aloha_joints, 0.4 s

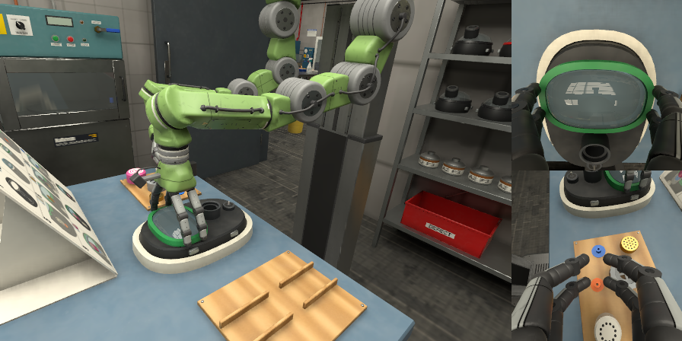R joints 17 -10 59 47 89 -128 41, 506 -150 80, 5 68 -73, 100 -8 0, 17, tips 18 -17 147, 18 17 147, -18 17 147, -18 -17 147. L joints -7 19 46 30 141 116 -117, 609 131 59, 0 0 -100, 8 -100 0, 126, tips 19 79 143, 18 -80 143, -18 -80 143, -18 80 143. Torso joints 774. Base. Camera 819 675 435, -57 -72 -39, -80 59 6
[-0.127, 0.334, 0.801, 0.519, 2.466, 2.021, -2.034, 1.00, 0.019, 0.079, 0.143, 0.018, -0.080, 0.143, -0.018, -0.080, 0.143, -0.018, 0.080, 0.143, 0.290, -0.178, 1.034, 0.814, 1.551, -2.241, 0.716, 0.14, 0.018, -0.017, 0.147, 0.018, 0.017, 0.147, -0.018, 0.017, 0.147, -0.018, -0.017, 0.147, 0.774, 0.000, 0.000, 0.000]

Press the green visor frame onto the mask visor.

[-0.125, 0.369, 0.727, 0.509, 2.502, 1.955, -2.001, 1.00, 0.018, 0.044, 0.150, 0.018, -0.023, 0.150, -0.018, -0.024, 0.149, -0.018, 0.023, 0.149, 0.287, -0.159, 1.022, 0.802, 1.546, -2.235, 0.713, 0.14, 0.018, -0.017, 0.147, 0.018, 0.017, 0.147, -0.018, 0.017, 0.147, -0.018, -0.017, 0.147, 0.774, 0.000, 0.000, 0.000]
